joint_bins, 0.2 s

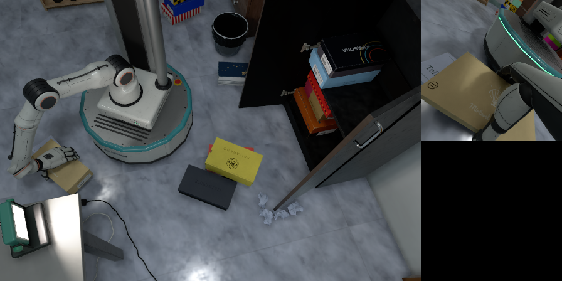R joints 26 61 84 -31 81 150, 468 -258 151, 4 -2 -100, -97 25 -4, 136, tips 21 -23 171, 31 159 170, 6 154 175, -17 152 171, -40 151 143. Torso joints 6. Base. Camera 792 643 1747, -42 -10 -90, -32 95 5

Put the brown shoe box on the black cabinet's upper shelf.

128 128 128 128 128 128 255 130 125 127 128 130 127 127 130 127 128 129 128 128 130 127 128 128 128 128
